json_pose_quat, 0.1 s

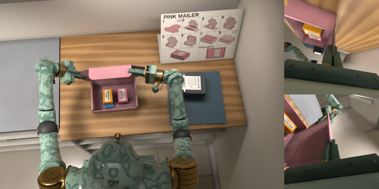R 554 -70 1075, 27 96 -3, 10 0 100, 2. L 578 169 993, 1 -71 -70, 99 8 -7, 2. Base. Camera 31 -75 2306, 31 -3 -95, -8 -100 1
{"right": {"position": [0.554, -0.070, 1.075], "rotation": [0.061, 0.129, 0.705, 0.695], "gripper": 0.002}, "left": {"position": [0.578, 0.169, 0.993], "rotation": [0.261, 0.616, 0.688, -0.284], "gripper": 0.002}, "base": [0.000, 0.000, 0.000]}

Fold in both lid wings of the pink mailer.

{"right": {"position": [0.555, -0.069, 1.063], "rotation": [0.180, 0.003, 0.681, 0.710], "gripper": 0.000}, "left": {"position": [0.579, 0.169, 0.993], "rotation": [0.257, 0.613, 0.689, -0.288], "gripper": 0.000}}
